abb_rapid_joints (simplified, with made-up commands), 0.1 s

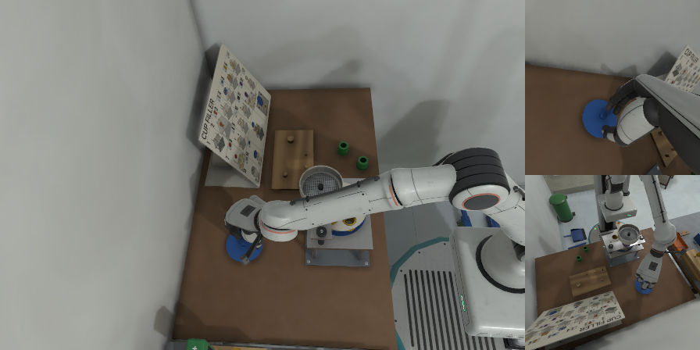R joints -3 35 84 -50 45 56, 790 -34 68, 0 1 -100, 78 -63 -1, 38, tips 21 37 176, 34 96 178, 9 96 178, -14 57 94, -30 55 85. Torso joints 376. Base. Camera 596 445 1173, 13 -53 -84, -99 -8 -10
MoveAbsJ [-2.8,34.9,83.8,-50.4,45.0,56.1], v10, fine, tool0;
g_MoveTo 38.4;
Set_thumb [21.0,36.6,176.4];
Set_index [33.9,96.4,178.3];
Set_middle [8.9,96.2,177.8];
Set_ring [-13.8,57.0,93.7];
Set_little [-30.1,55.1,84.6];
Set_torso [376.2];
Set_base [0.0,0.0,0.0];

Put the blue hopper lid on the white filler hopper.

MoveAbsJ [-2.7,37.2,81.9,-51.0,44.7,56.9], v100, fine, tool0;
g_MoveTo 38.5;
Set_thumb [21.1,36.6,176.4];
Set_index [33.9,97.1,178.3];
Set_middle [8.8,96.1,177.9];
Set_ring [-13.8,57.1,93.3];
Set_little [-29.7,55.0,84.5];
Set_base [-0.1,0.0,0.0];
